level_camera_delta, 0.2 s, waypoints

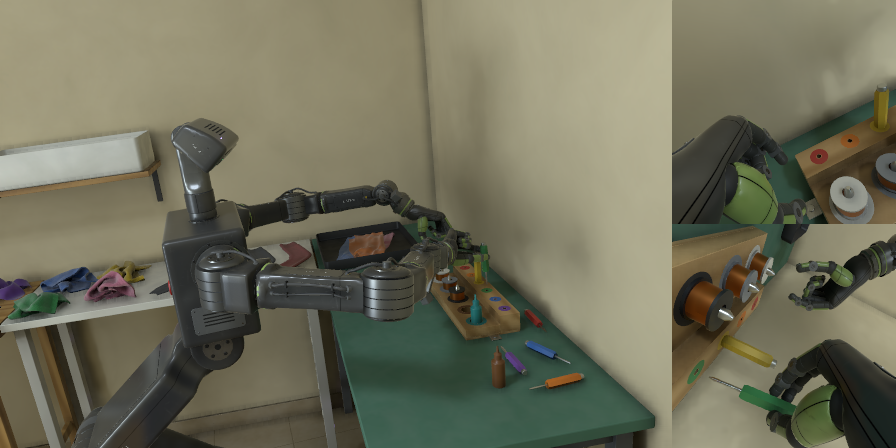R 301 519 1322, 94 25 22, -22 -2 98, 13, tips 15 32 124, 24 59 126, 7 60 125, -10 42 56, -22 41 51. L 234 559 1532, 18 92 -34, -98 18 -5, 25, tips 15 -19 124, 15 -75 125, 6 -43 74, -10 -40 66, -21 -39 60. Base. Camera 663, -4 29 96, 99 12 0

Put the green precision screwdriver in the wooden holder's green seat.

R501500499500500500488t502515496i498491497m500493497r500500500l500500500 L500500500500500500499t500500499i500499500m500500500r500500500l500500500 B500500500
